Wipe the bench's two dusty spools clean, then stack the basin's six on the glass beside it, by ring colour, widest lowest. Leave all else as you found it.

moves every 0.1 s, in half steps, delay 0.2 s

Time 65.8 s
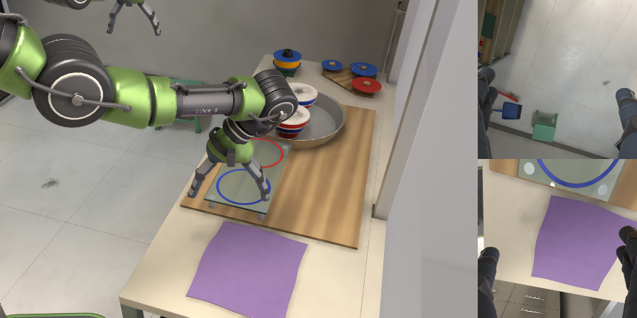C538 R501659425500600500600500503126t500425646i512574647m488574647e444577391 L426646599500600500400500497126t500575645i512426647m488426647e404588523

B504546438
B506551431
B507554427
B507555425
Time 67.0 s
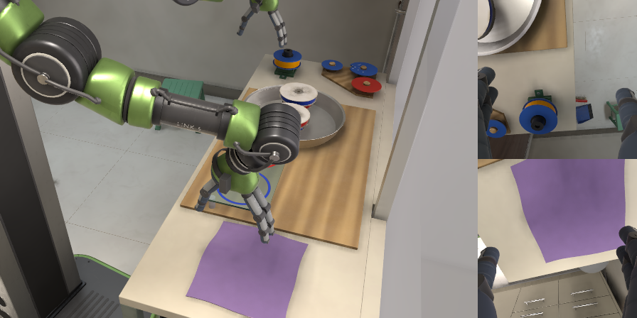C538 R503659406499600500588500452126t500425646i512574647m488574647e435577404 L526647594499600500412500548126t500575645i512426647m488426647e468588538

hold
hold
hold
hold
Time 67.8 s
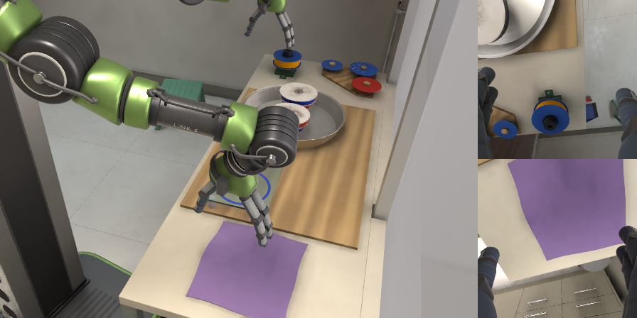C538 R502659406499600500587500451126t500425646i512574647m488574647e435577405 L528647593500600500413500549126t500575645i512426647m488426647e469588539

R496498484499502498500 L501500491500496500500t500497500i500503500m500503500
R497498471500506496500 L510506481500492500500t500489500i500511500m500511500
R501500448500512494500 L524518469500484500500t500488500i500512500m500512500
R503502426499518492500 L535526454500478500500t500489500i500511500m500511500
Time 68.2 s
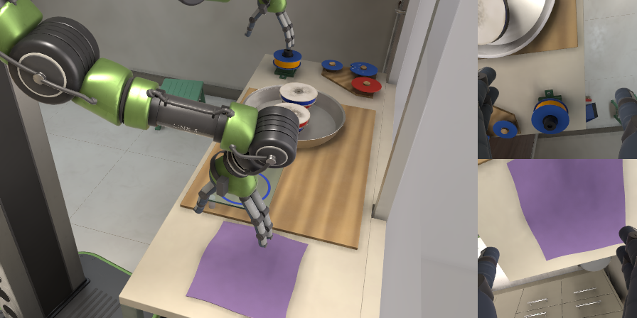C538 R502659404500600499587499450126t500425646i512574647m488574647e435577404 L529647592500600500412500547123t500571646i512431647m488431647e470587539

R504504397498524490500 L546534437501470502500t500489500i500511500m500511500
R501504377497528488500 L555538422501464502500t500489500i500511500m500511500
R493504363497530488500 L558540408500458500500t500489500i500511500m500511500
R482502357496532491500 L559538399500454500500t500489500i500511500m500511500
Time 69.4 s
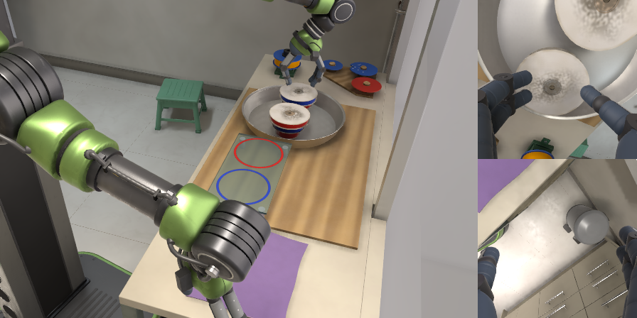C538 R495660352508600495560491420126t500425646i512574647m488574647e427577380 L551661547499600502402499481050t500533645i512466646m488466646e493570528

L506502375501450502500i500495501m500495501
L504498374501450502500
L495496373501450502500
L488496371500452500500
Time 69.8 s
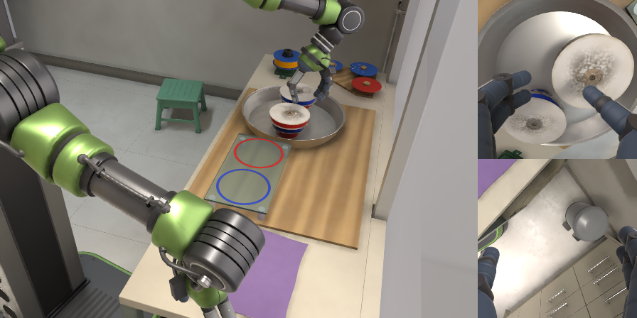C538 R494660350508600494559491420126t500425646i512574647m488574647e427578379 L554662526497600503411499455057t500537645i512463646m488463646e491574520

L479494371500452500500
L472492371500452500500
L465490370497452499500
L461490369497452499500
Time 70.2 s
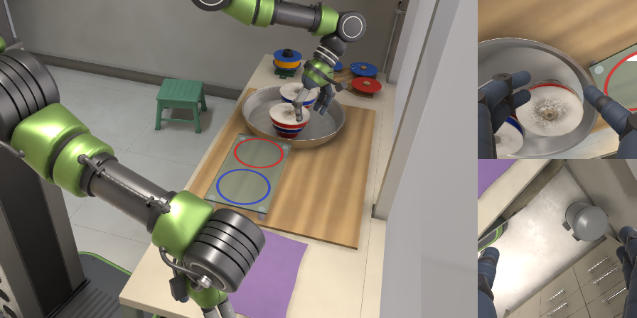C538 R494660350508600494559491420126t500425646i512574647m488574647e427578379 L552662508496600503424499435057t500538645i512463647m488463647e485581514

L454492368499452498500
L452492368499450498500
L448492368499450498500
L445492367499450498500
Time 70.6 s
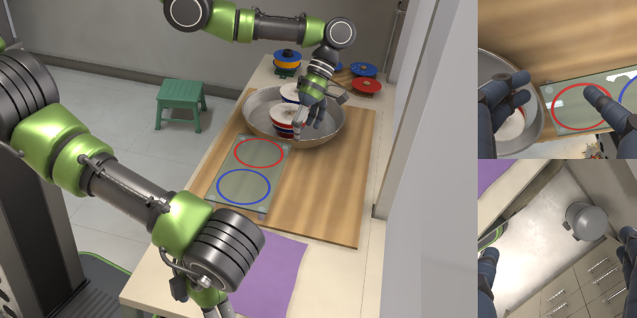C538 R494660350508600494559491420126t500425646i512574647m488574647e427578379 L545661484496600502447499415057t500538645i512463647m488463647e471593504

L443496368499452498500
L441498368499452498500
L439502369499452498500
L439506369499452498500
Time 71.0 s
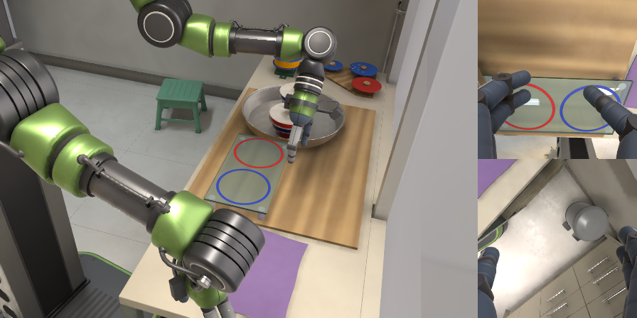C538 R494660350508600494559491420126t500425646i512574647m488574647e427578379 L537660462497600501472500404057t500538646i512463647m488463647e459599499

L438512372499454496500
L438518372499454496500
L439524374499454496500
L440532375499454498500
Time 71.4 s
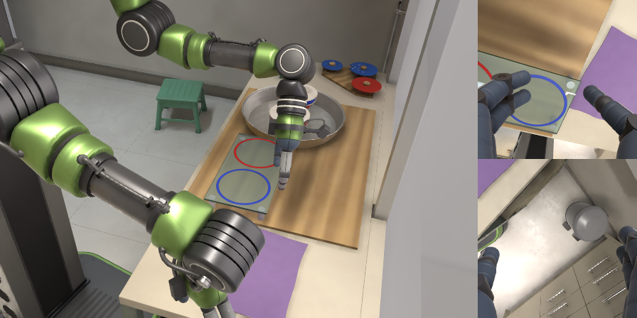C538 R494660350508600494559491420126t500425646i512574647m488574647e427577379 L528661444498600501496501400057t500538646i512463647m488463647e452601496

L441538379499456498500
L444546387499460498500
L451552399499466496500
L460558415499472496500
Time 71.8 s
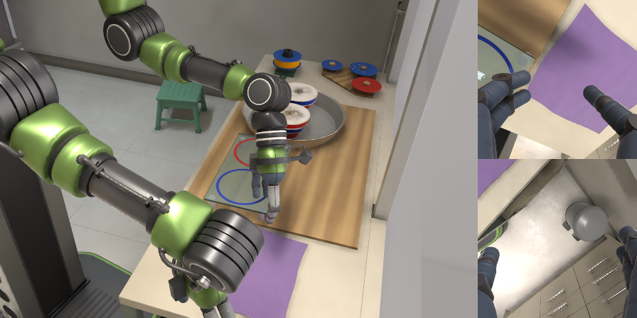C538 R494660350508600495559491420126t500425646i512574647m488574647e427577379 L518668421499600501524501403057t500538646i512463647m488463647e445602489

L472566434499480498500
L480570450497488499500
L489562468
L493548481
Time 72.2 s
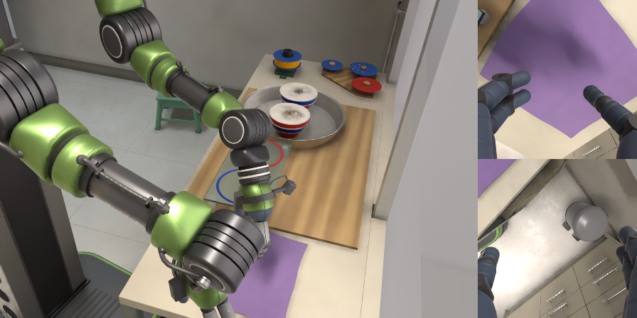C538 R494660350508600495559491420126t500425646i512574647m488574647e427577379 L512679408500600501536501407057t500538646i512463647m488463647e446600483

L496528491
R497496503 L497512497500500500500
L498502501
hold
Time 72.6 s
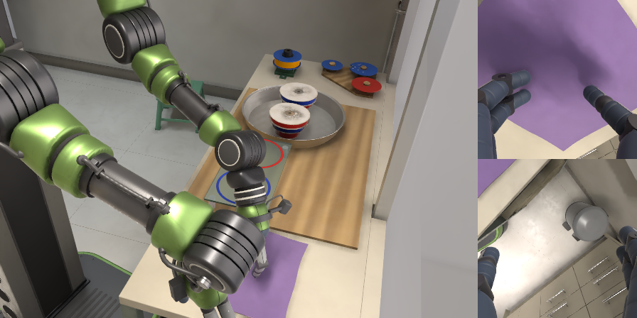C538 R494660350508600495559491420126t500425646i512574647m488574647e427578379 L512685405500600500537500407057t500538646i512463647m488463647e448599480

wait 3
R497496503
R495496504 L497496503
R495496504
hold
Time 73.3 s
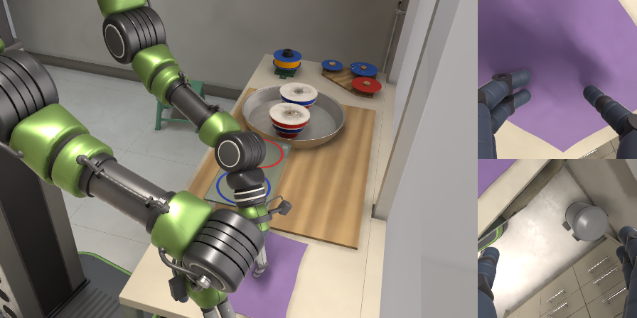C538 R494660350508600495559491420126t500425646i512574647m488574647e426578379 L512685405500600500537500407057t500538646i512463647m488463647e448599480

hold
hold
L498502501
L498506501
L498510501
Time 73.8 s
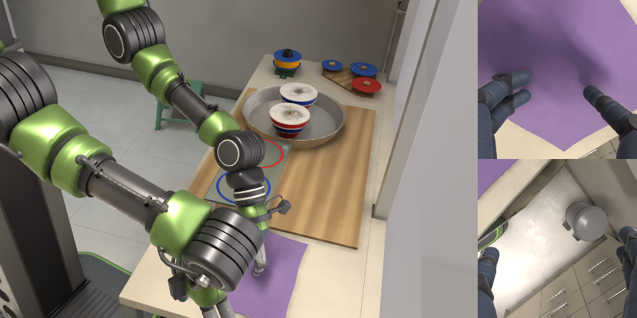C538 R494660351508600495559491420126t500425646i512574647m488574647e426578379 L512685406500600500537500407057t500538646i512463647m488463647e448599480

L499512503
L499512503
L499514503
L498514501
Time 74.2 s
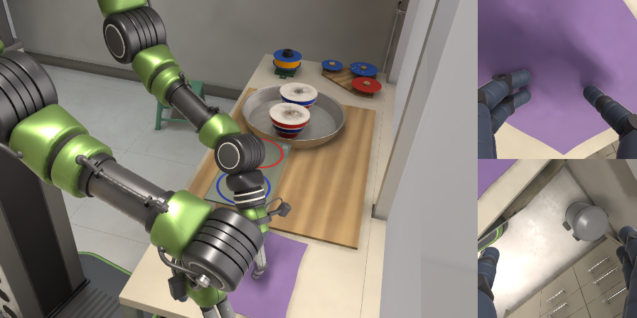C538 R494660351508600495559491420126t500425646i512574647m488574647e426578379 L512687406500600500537500407057t500538646i512463647m488463647e449598479

L498514501
L498512501
L499498503
L497496503t500501500
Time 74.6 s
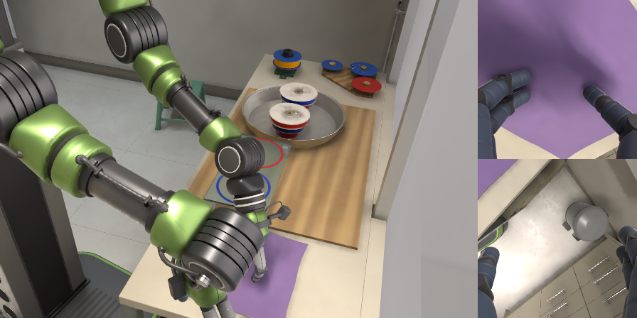C538 R494660351508600495559491420126t500425646i512574647m488574647e426578379 L512689405500600500537500407058t500537645i512463646m488463646e449598478

hold
Lt500501500
hold
hold
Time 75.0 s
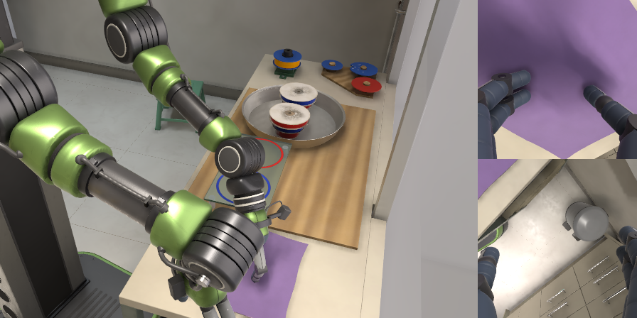C538 R494660350508600495559491420126t500425646i512574647m488574647e426578379 L512689406500600500537501407058t500538645i512463646m488463647e449598479

Lt500496500i500504500m500504500
L498500501t500495500i500505500m500505500
Li500505500m500505500
Lt500495500i500505500m500505500
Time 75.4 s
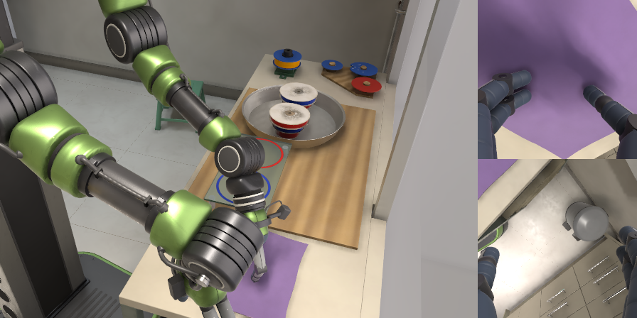C538 R494660351508600495559491420126t500425646i512574647m488574647e426578379 L512689406500600500537500407055t500537645i512465647m488465647e449598479

L499502503t500495500i500505500m500505500
Lt500495500i500505500m500505500
L499500503t500495500i500505500m500505500
Lt500495500i500505500m500505500
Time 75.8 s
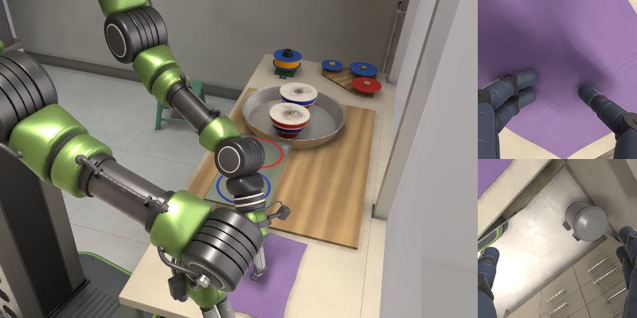C538 R494660351508600495559491420126t500425646i512574647m488574647e426578379 L512689406500600500537500407044t500531645i512470647m488470647e449598478

Lt500495500i500505500m500505500
Lt500495500i500505500m500505500
Lt500495500i500505500m500505500
L496502501t500495500i500505500m500505500
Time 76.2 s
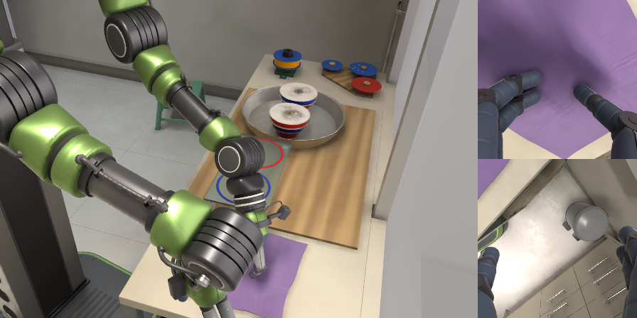C538 R494660351508600495559491420126t500425646i512574647m488574647e426578379 L512689406500600500537500407033t500525645i512475647m488475647e449598478

Lt500495500i500505500m500505500
Lt500495500i500505500m500505500
L497500503t500495500i500505500m500505500
Lt500495500i500505500m500505500
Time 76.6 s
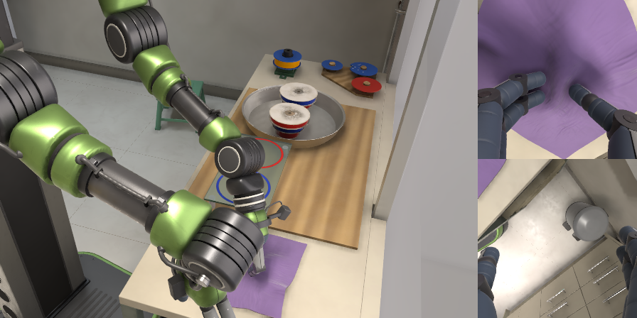C538 R494660351508600495559491420126t500425646i512574647m488574647e426578379 L512689405500600500537500407022t500520646i512480647m488481647e449598478

L499502503t500495500i500505500m500505500
L499502503t500495500i500505500m500505500
Lt500495500i500505500m500505500
Lt500495500i500505500m500505500
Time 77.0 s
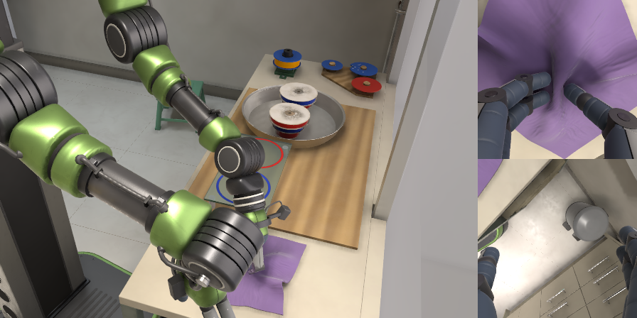C538 R494660351508600495559491420126t500425646i512574647m488574647e426578379 L512689405500600500537500407011t500514646i512486647m488486647e449598478

L497500503t500495500i500505500m500505500
Lt500495500i500505500m500505500
Lt500494500i500506500m500506500
Lt500498499i500506499m500507499
Li500507499m500508499
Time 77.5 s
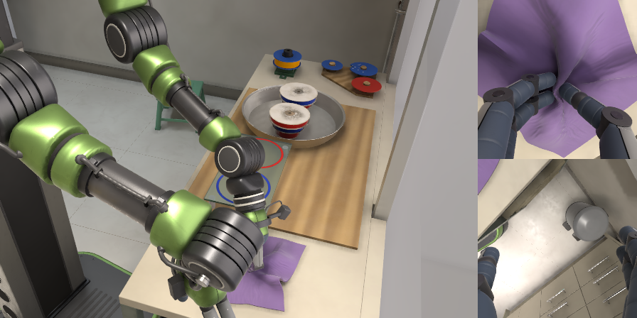C538 R494660351508600495559491420126t500425646i512574647m488574647e426578379 L512688406500600500537500407003t500510647i512490648m488490648e449598479

Li500508499m500503499
hold
Lt500492497i500506497m500507497
L498500501t500483492i500512494m500515494
Lt500474486i500519489m500521489
Lt500472484i500522488m500523488
Li500521488
hold
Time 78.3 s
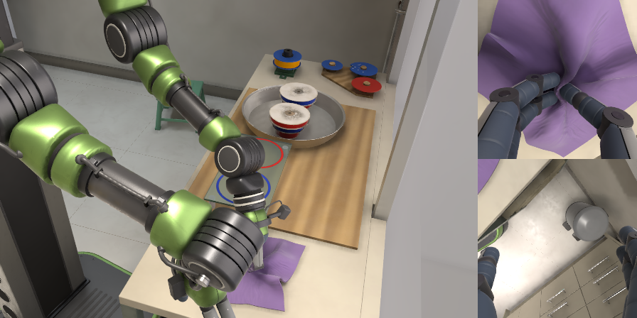C538 R494660351508600495559491420126t500425646i512574647m488574647e426578379 L512688406500600500537500407000t500511646i512494647m488494647e449598479

L499500503
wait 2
L499484503
L498466501
L498436501
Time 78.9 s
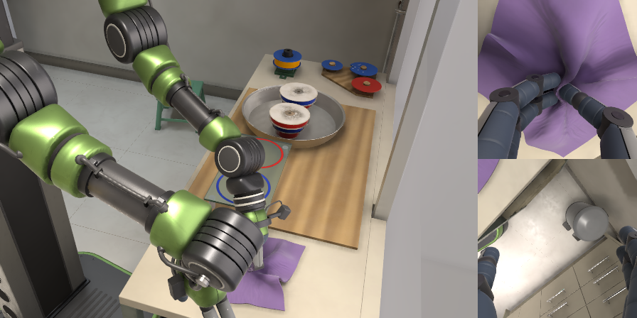C538 R494660351508600495559491420126t500425646i512574647m488574647e426578379 L512688406500600500537500407000t500511646i512495647m488494647e449598479

L497410503
L498386507
L502372516500498500500
L509374539500494500500
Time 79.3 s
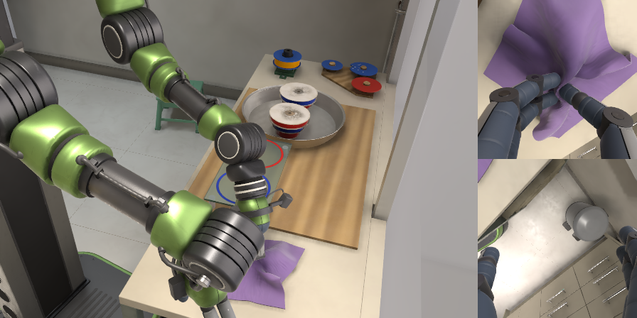C538 R494660351508600495559491420126t500425646i512574647m488574647e426578379 L512676406500600500537500407000t500511646i512495647m488494647e445601482

L515388569500490500500
L522412599500486500500
L526434621500484500500
L529456633501484502500
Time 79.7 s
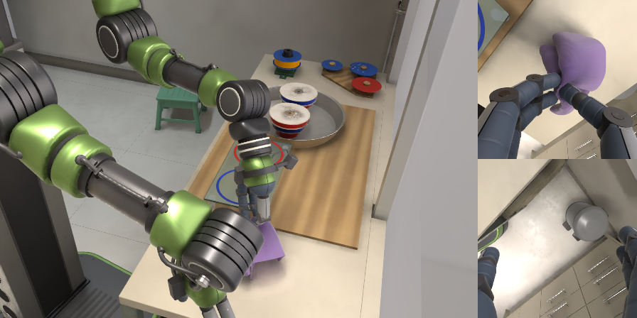C538 R494660350508600495559491420126t500425646i512574647m488574647e426578379 L514657415500600499541499409000t500511646i512495647m488494647e442603489

L531470638501482502500
L531480638502482499500
L532486640502482499500
L531490638502482499500
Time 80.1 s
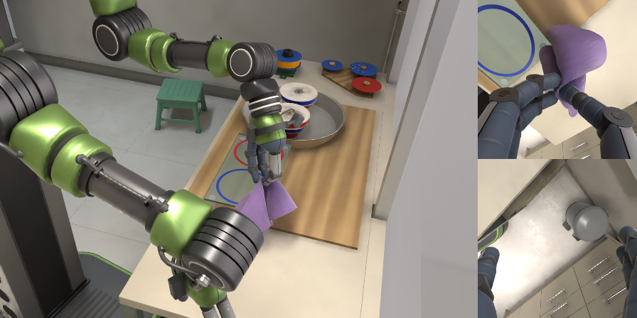C538 R494660351508600495559491420126t500425646i512574647m488574647e426578379 L519651436500600499550499413000t500511646i512495647m488494647e437605497

L532490640502482499500
L532488640502482499500
L532488640500482500500
L530488641500482500500
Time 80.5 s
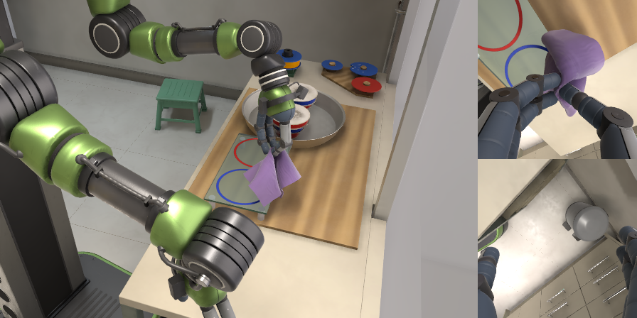C538 R494660351508600495559491420126t500425646i512574647m488574647e426578379 L525649459500600500559500419000t500510646i512495647m488494647e434607503

L532490640502482499500
L532488640502482499500
L531488638502482499500
L532488640502482499500
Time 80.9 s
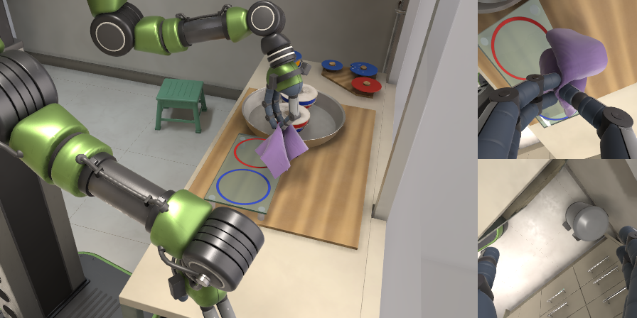C538 R494660351508600495559491420126t500425646i512574647m488574647e426578379 L531648482500600499566499425000t500510646i512495647m488494647e434607506

L531490638502482499500
L531490638502482499500
L530488635500482500500
L525488623500482500500
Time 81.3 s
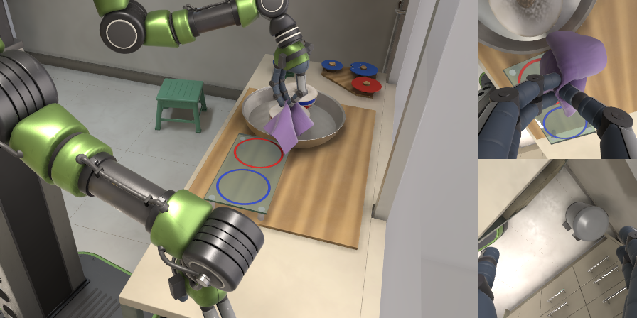C538 R494660351508600495559491420126t500425646i512574647m488574647e426578379 L536646504500600499574499432000t500510646i512495647m488494647e438606510

L523490607502486499500
L515492582502490499500
L511494556502492499500
L504496531
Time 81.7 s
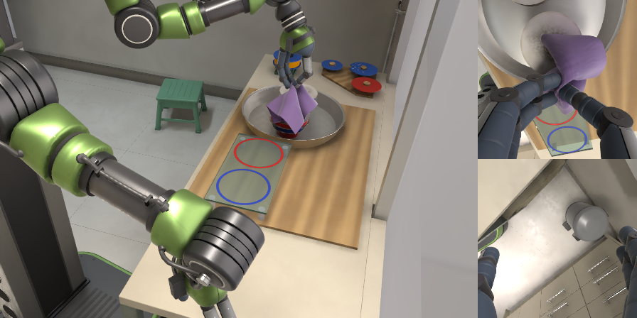C538 R494660351508600494559491420126t500425646i512574647m488574647e426578379 L541645523500600499579499439000t500510645i512495647m488494647e444605514

hold
hold
hold
L498498501
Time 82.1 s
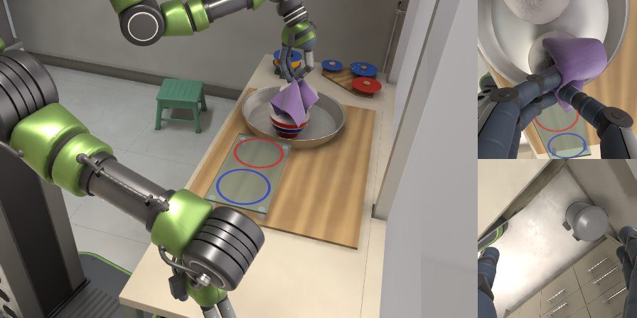C538 R494660351508600494559491420126t500425646i512574647m488574647e426578379 L542645527500600500580500441000t500510645i512495647m488494647e445604515

hold
hold
hold
hold
hold
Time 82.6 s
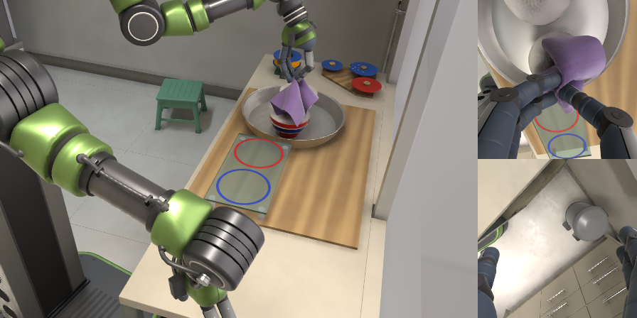C538 R494660351508600494559491420126t500425646i512574647m488574647e426578379 L542645527500600500580500441000t500510645i512495647m488494647e445604515

L497512499
L497532499
L497558499
L497576499
L496580500
L496574500
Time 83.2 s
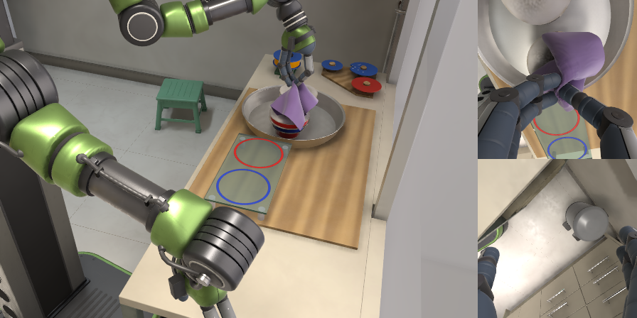C538 R494660351508600494559491420126t500425646i512574647m488574647e426578379 L542651527500600500580500441000t500510645i512495647m488494647e444604515

L496560501500500500500
L497546499
L498528501
hold
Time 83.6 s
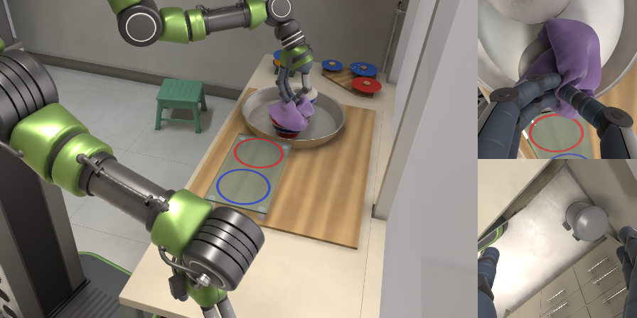C538 R494660351508600494559491420126t500425646i512574647m488574647e426578379 L542662527500600500580500441000t500510645i512495647m488494647e444604515

hold
hold
L496500500
L490500497
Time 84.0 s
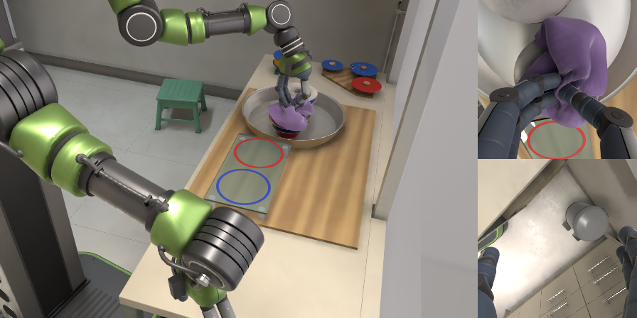C538 R494660351508600495559491420126t500425646i512574647m488574647e426578379 L542665527500600500580500441000t500510645i512495647m488494647e444604515

L485502495
L486502486
L493502477
L507500476
L523500482
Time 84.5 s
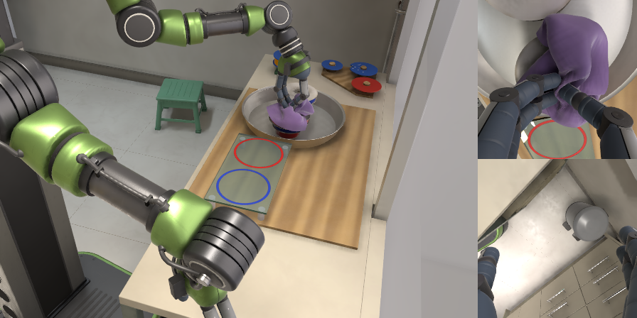C538 R494660351508600494559491420126t500425646i512574647m488574647e426578379 L541665526500600500580500441000t500510645i512495647m488494647e443605514

L530500501
L530502520
L517502536
L499502541
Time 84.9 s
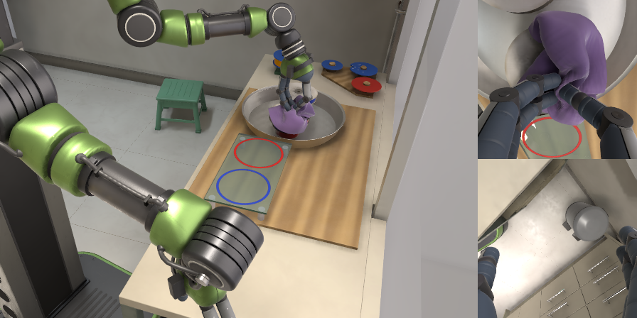C538 R494660351508600495559491420126t500425646i512574647m488574647e426578379 L544665524500600500580500441000t500510645i512495647m488494647e446604515

L481500538
L466500529
L457500511
L454502492
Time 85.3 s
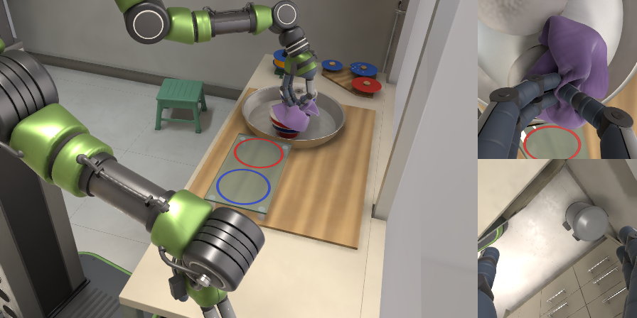C538 R494660351508600494559491420126t500425646i512574647m488574647e426578379 L544665530500600499580500441000t500510645i512495647m488494647e446604516

L464502475
L476502462
L496502458
L512502461
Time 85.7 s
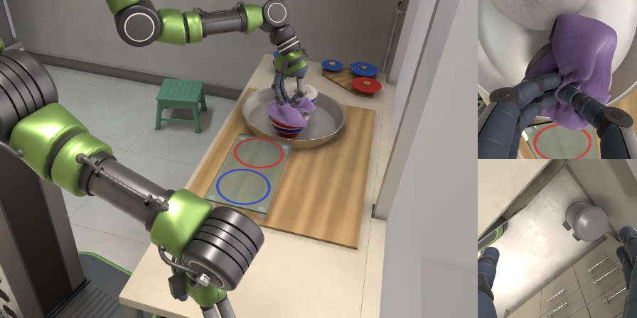C538 R494660351508600494559491420126t500425646i512574647m488574647e426578379 L539665530500600500580499441000t500510645i512495647m488494647e442605515

L528502474
L536502488
L537502507
L531502524
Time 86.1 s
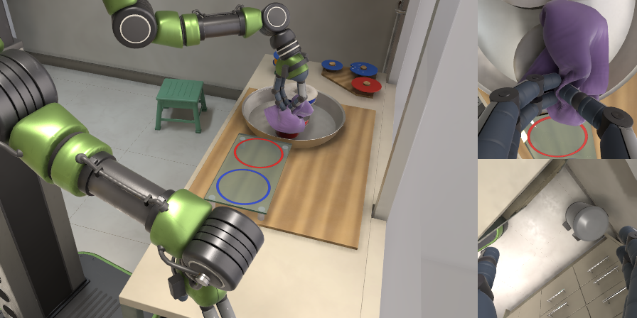C538 R494660351508600495559491420126t500425646i512574647m488574647e426578379 L541666523500600500580500441000t500510645i512495647m488494647e443605514

L514500535
L495500536
L479502523
L470502510
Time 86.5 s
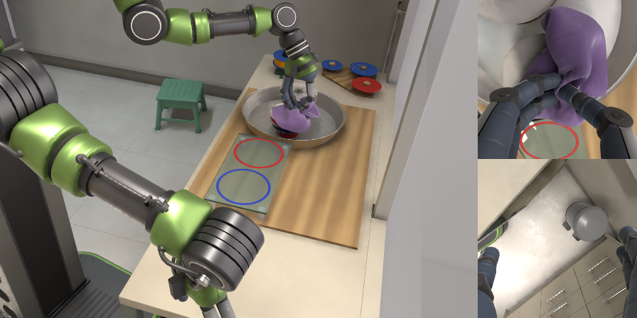C538 R494660351508600495559491420126t500425646i512574647m488574647e426578379 L545666527500600500580500441000t500510645i512495647m488494647e447603516

L474502500
hold
L490502497
hold
